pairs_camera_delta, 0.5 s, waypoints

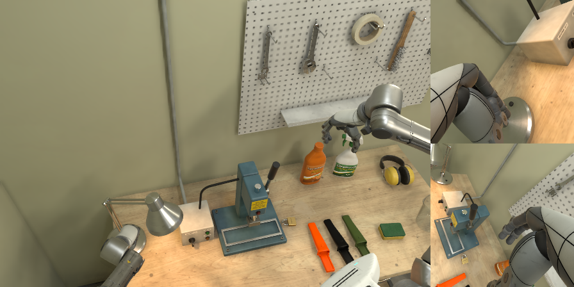R 394 2 1270, 13 72 68, -72 -40 56, 73, tips 11 7 134, 26 96 135, 6 96 135, -10 43 71. L -319 393 1575, -11 57 81, -22 78 -58, 0, tips 22 -48 87, 19 -50 134, 7 -47 80, -11 -43 71. Camera 1560, 1 -68 -73

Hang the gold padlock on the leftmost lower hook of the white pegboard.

R: position x=-19 y=+44 z=+118 rotation rx=-3.0 ry=-21.1 rz=-24.3 grip=-2 thumb thumb_x=+0 thumb_y=+1 thumb_z=+0 index index_x=+0 index_y=-2 index_z=+0 middle middle_x=+0 middle_y=-1 middle_z=+0 ring ring_x=-1 ring_y=+0 ring_z=+0 | L: position x=+0 y=+1 z=+0 thumb thumb_x=+0 thumb_y=-1 thumb_z=+1 index index_x=-1 index_y=-2 index_z=+1 middle middle_x=+0 middle_y=+0 middle_z=+0 ring ring_x=+0 ring_y=+0 ring_z=+0
